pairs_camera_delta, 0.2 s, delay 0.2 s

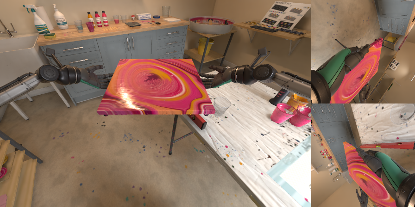R 192 -153 553, -85 -45 28, 11 36 93, 15, tips 69 88 87, 30 114 118, 6 122 125, -19 114 119, -42 97 103. L -188 -152 554, 85 -45 27, 11 -36 -93, 16, tips 69 -87 87, 30 -114 118, 6 -122 125, -19 -115 119, -42 -97 103. Base. Head 0 38. Camera 489, 0 -73 -68

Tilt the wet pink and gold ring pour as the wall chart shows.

R: position x=+0 y=+0 z=-2 rotation rx=+0.0 ry=+0.0 rz=+0.1 grip=-1 thumb thumb_x=+0 thumb_y=+0 thumb_z=+0 index index_x=+0 index_y=-1 index_z=+0 middle middle_x=+1 middle_y=-2 middle_z=+1 ring ring_x=+0 ring_y=+0 ring_z=+0 little little_x=+0 little_y=-1 little_z=+1 | L: position x=+0 y=+0 z=-2 rotation rx=+0.1 ry=+0.1 rz=+0.0 grip=-2 thumb thumb_x=+0 thumb_y=+0 thumb_z=+0 index index_x=+0 index_y=+1 index_z=+1 middle middle_x=+0 middle_y=+2 middle_z=+1 ring ring_x=+0 ring_y=+0 ring_z=+0 little little_x=+0 little_y=+0 little_z=+1 | base forward=+15 left=+8 turn_left=+1.9
